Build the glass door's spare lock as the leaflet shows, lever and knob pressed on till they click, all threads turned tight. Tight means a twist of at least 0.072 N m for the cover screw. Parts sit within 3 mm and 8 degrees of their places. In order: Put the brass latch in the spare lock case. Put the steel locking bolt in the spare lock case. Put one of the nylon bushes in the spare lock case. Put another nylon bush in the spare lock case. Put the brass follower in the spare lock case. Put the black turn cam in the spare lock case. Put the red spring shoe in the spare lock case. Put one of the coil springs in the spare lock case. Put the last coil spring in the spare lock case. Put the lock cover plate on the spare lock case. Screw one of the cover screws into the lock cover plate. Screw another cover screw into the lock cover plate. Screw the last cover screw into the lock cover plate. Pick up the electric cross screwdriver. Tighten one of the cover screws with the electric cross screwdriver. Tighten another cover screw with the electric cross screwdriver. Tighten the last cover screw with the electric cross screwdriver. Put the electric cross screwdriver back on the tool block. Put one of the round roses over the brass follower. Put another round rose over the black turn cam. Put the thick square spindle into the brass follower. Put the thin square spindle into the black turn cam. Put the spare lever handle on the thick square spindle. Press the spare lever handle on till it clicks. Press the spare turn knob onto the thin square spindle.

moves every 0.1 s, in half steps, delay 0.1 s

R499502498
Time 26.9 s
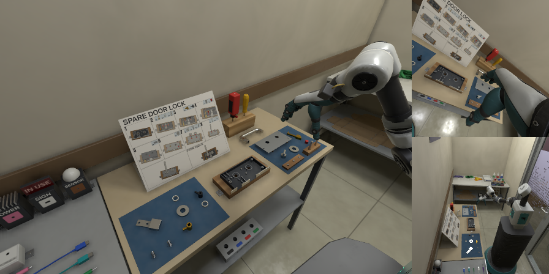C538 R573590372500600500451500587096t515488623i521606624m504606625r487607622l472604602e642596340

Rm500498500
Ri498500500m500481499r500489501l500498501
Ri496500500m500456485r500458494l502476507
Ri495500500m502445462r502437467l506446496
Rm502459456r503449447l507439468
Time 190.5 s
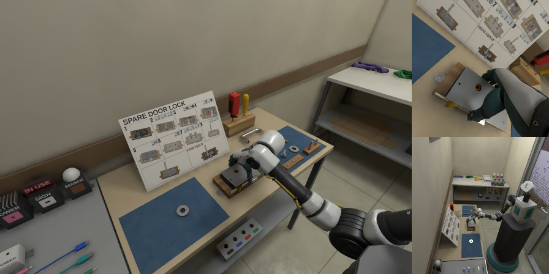C538 R534653382503600495442506581086t515496625i521597625m504598626r488597621l473593608e595632309

hold
R499500498t502511501r501497501
R499504498
hold
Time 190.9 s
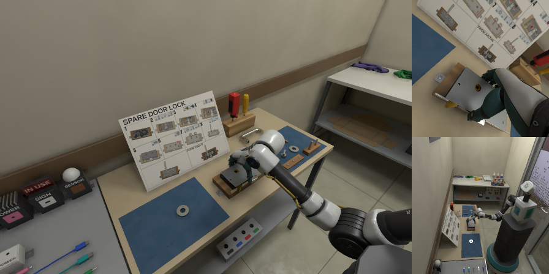C538 R534652382503600495442506581086t515496625i521597625m504598626r488597621l473593608e595632309

R500506497m500499499r500499500
R500508497
R499510496
hold
R500508497
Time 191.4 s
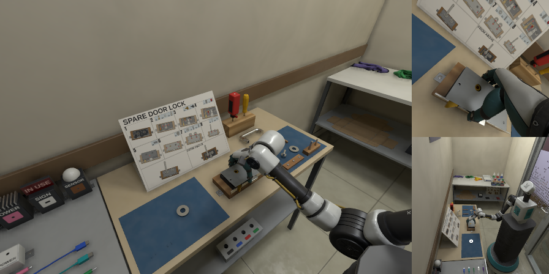C538 R534653382503600495442506581086t515496624i521597625m504598625r488597621l473593608e595632309

R500508497
hold
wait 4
R500502497
R499500498
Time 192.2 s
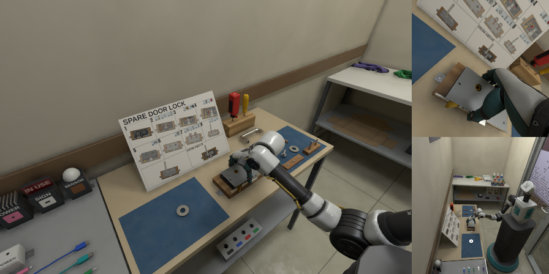C538 R534653382503600495442506581086t515496624i521597625m504598625r488597621l473593608e595633309

R499496498
R498494497
hold
hold
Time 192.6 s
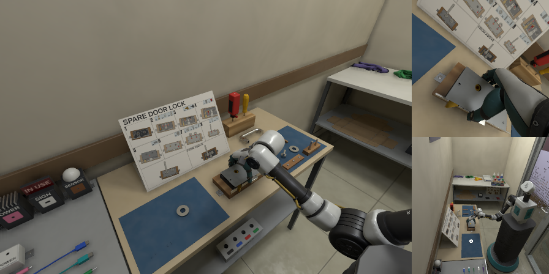C538 R534653382503600495442506581086t516496624i521597625m504598625r488597621l473593608e595632309

R499498498
R499502498
R499504498
R499506498
R499508498
hold
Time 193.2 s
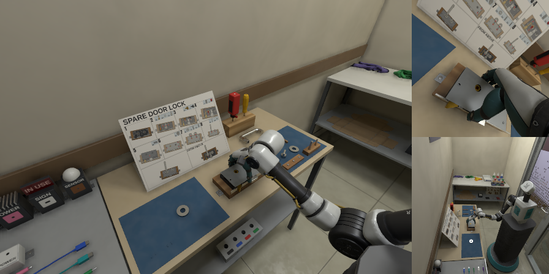C538 R533652382503600495442506581086t515496624i521596625m504598625r488597621l473593608e594632309

R500510497t500512501i500493501m500499501
R500510497
R500510497
hold
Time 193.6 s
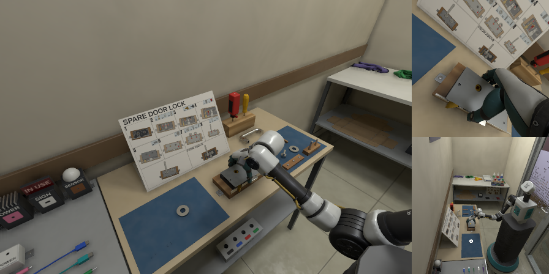C538 R533653382503600495442506581086t515496624i521596625m504598625r488597621l473593608e594632309

hold
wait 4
R499502498
R499500498
R499496498
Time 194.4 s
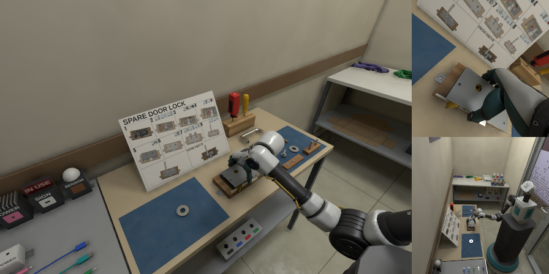C538 R533653382503600495442506581086t515496624i521596625m504598625r488597621l473593608e594632309

R498494497
hold
hold
R499500498
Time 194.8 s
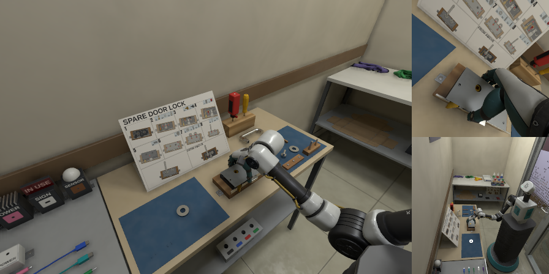C538 R533652382503600495442506581086t515496624i521596625m504598625r488597621l473593608e594632309

R499502498
R499504498
R499506498
R499508498
R499510498
R500510497
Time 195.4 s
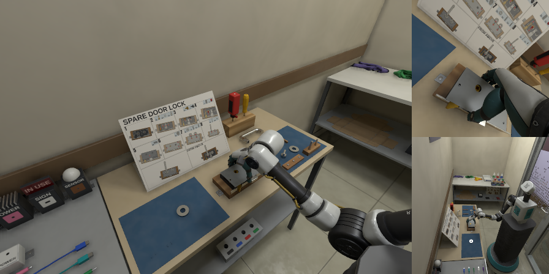C538 R533652382503600495442506581086t515496624i521596625m504597625r488597621l473593608e594632309

R500512497
hold
hold
hold
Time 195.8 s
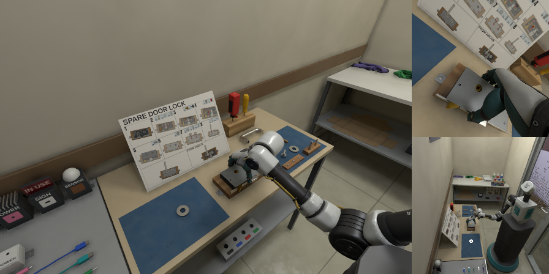C538 R533653382503600495442506581086t515495624i521596625m504597625r488597621l473594608e594632309

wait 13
Rt501513502m501500500
hold
hold
hold
hold
hold
hold
hold
hold
hold
hold
hold
hold
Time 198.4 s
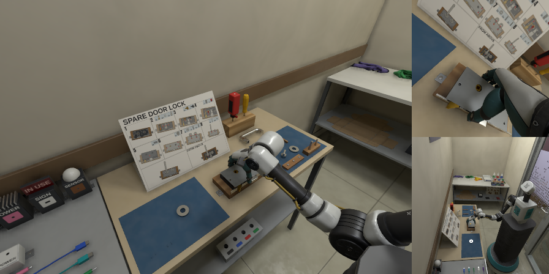C538 R533653382503600495442506581087t515495624i521596625m505598625r488597621l473594608e594632308

hold
hold
hold
hold
hold
Rt502514502m499499500
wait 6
R499502498t501516502l500501500
R500498497t501518502i500491502m500498500r499498500
R500494497
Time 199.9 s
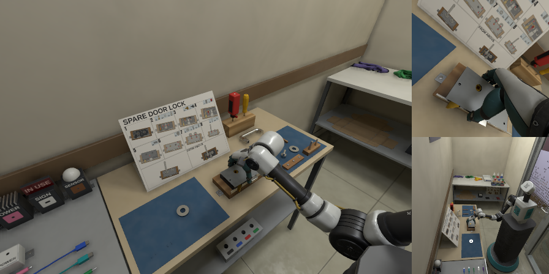C538 R533653382503600495442506581086t515496624i521596625m504598625r488597621l473594607e594632309

R500492500i500490502
R500490500i499489501r500497500
R500488500
R502490499
